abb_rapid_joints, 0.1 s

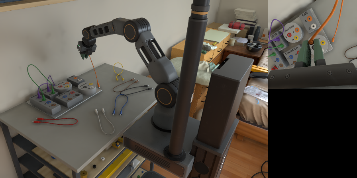R joints 7 37 74 -5 39 17, 694 -89 241, 49 -12 -86, -33 -94 -6, 11. Torso joints 518. Base. Camera -283 806 772, 48 -72 -50, -82 -58 4
MoveAbsJ [7.0,37.3,73.6,-5.0,38.8,16.6], vmax, fine, tool0;
g_MoveTo 10.6;
Set_torso [518.2];
Set_base [0.0,0.0,0.0];

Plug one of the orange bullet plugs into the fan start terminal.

MoveAbsJ [6.4,49.9,60.9,-7.1,39.8,16.9], vmax, fine, tool0;
g_MoveTo 0.2;
